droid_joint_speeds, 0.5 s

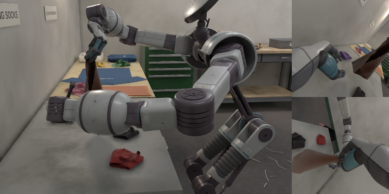R joints 125 39 -73 106 112 -60 -65, 691 43 1186, 50 29 -82, -50 86 0, 0, tips 23 51 152, 30 72 154, 6 69 152. L joints 102 58 -77 84 146 -55 -7, 761 208 989, -44 -76 -47, -87 50 1, 39, tips 21 -28 153, 30 -87 154, 5 -88 154. Torso joints 394. Base. Camera 586 1332 1394, -12 -95 -30, -99 12 1

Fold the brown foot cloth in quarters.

[0.01, 0.00, 0.01, -0.01, 0.01, -0.01, 0.00, 1.00, 0.000, 0.000, 0.000, 0.000, 0.000, 0.000, 0.000, 0.000, 0.000, -0.24, 0.29, 0.14, 0.52, -0.08, 0.70, 0.28, 0.71, 0.001, -0.009, 0.000, 0.000, 0.005, 0.000, 0.000, 0.004, 0.000, -0.005, 0.000, 0.000, 0.000]
